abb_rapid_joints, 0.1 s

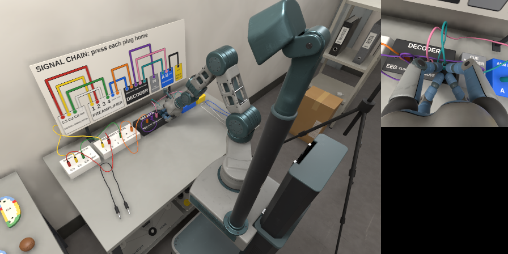R joints 53 -55 28 129 -5 -18 125, 626 -89 68, 64 10 -76, -38 -81 -44, 15, tips 0 -19 156, 17 0 155, 0 15 154, -14 0 154. Torso joints 588. Base. Camera -173 575 965, 48 -54 -70, -71 -70 6
MoveAbsJ [53.1,-55.0,27.7,129.4,-5.0,-17.5,125.2], vmax, fine, tool0;
g_MoveTo 15.4;
Set_thumb [0.0,-19.1,155.9];
Set_index [17.1,0.0,155.2];
Set_middle [0.0,15.4,154.4];
Set_ring [-13.9,0.0,153.6];
Set_torso [588.1];
Set_base [0.0,0.0,0.0];

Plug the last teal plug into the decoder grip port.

MoveAbsJ [53.7,-55.8,24.9,131.7,-4.9,-17.0,125.3], vmax, fine, tool0;
g_MoveTo 35.5;
Set_thumb [0.0,-28.1,158.1];
Set_index [28.5,0.0,157.9];
Set_middle [0.0,26.3,157.8];
Set_ring [-30.6,0.0,158.7];
Set_base [0.0,0.1,0.0];
